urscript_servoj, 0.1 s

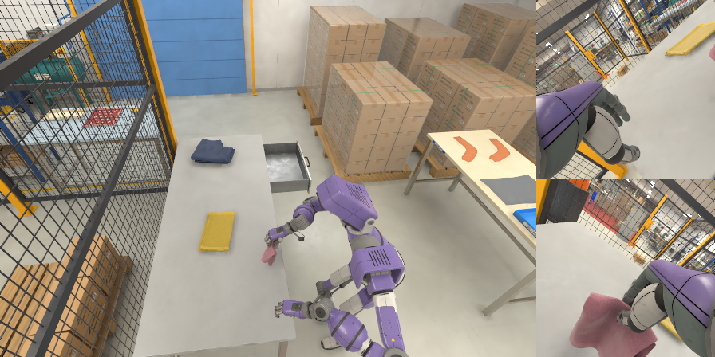R joints 43 40 -36 142 8 -93 51, 437 -140 971, 26 0 -97, 97 1 26, 5, tips 15 38 123, 18 59 125, 4 58 125, -13 54 123. L joints 18 75 -11 141 36 -49 43, 416 219 972, 24 -9 -97, -91 33 -26, 42, tips 15 -18 124, 21 -76 126, 4 -76 126, -13 -76 122. Torso joints 458. Base. Camera 557 723 2262, -8 -73 -68, -99 11 1
servoj([0.7438, 0.7021, -0.6215, 2.4852, 0.1372, -1.6210, 0.8958]) # right
rq_move(242) # right
set_thumb([0.015, 0.038, 0.123]) # right
set_index([0.018, 0.059, 0.125]) # right
set_middle([0.004, 0.058, 0.125]) # right
set_ring([-0.013, 0.054, 0.123]) # right
servoj([0.3158, 1.3052, -0.1893, 2.4568, 0.6291, -0.8635, 0.7513]) # left
rq_move(143) # left
set_thumb([0.015, -0.018, 0.124]) # left
set_index([0.021, -0.076, 0.126]) # left
set_middle([0.004, -0.076, 0.126]) # left
set_ring([-0.013, -0.076, 0.122]) # left
set_torso([0.458])
set_base([0.000, 0.000, 0.0000])

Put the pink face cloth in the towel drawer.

servoj([0.7420, 0.7042, -0.6195, 2.4874, 0.1382, -1.6208, 0.8971]) # right
rq_move(255) # right
set_thumb([0.019, 0.068, 0.109]) # right
set_index([0.019, 0.039, 0.117]) # right
set_middle([0.005, 0.049, 0.121]) # right
set_ring([-0.013, 0.053, 0.122]) # right
servoj([0.3161, 1.3043, -0.1894, 2.4597, 0.6272, -0.8666, 0.7527]) # left
set_ring([-0.012, -0.075, 0.122]) # left
set_base([-0.004, -0.007, 0.0000])
